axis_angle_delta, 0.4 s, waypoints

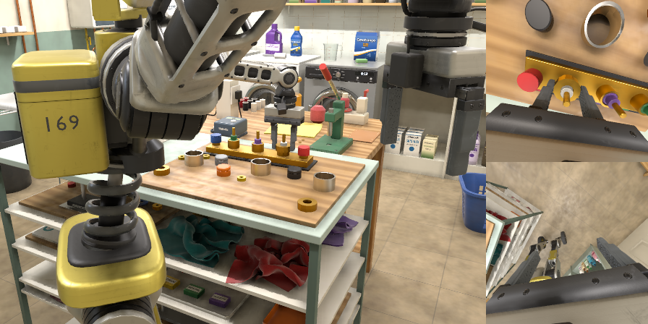R 342 -317 314, 0 0 -100, 0 -100 0, 110. L 509 448 67, 0 0 -100, -73 68 0, 47. Base. Camera -26 -730 482, 31 89 -34, 95 -33 0

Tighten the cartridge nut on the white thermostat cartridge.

right position: 0.0 0.0 0.0
left position: -0.1 0.0 0.0; rotation: 0.00 0.03 -1.00 1.5; gripper: 6.6
base: 0.0 0.0 0.0
